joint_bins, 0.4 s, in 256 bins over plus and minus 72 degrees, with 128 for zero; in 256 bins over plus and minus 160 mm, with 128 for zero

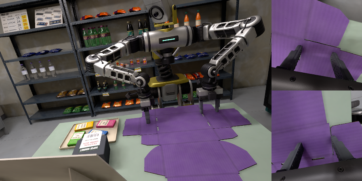R joints 76 50 -102 112 73 -73 -22, 379 -194 15, 0 1 -100, -100 4 0, 65. L joints 96 29 -125 106 84 -57 75, 393 122 15, 2 0 -100, 5 100 0, 66. Torso joints 463. Base. Camera 1125 -211 457, -93 -3 -35, 2 99 -15

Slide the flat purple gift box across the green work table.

133 131 132 134 133 122 131 154 134 131 131 133 133 123 127 154 128 128 128 128
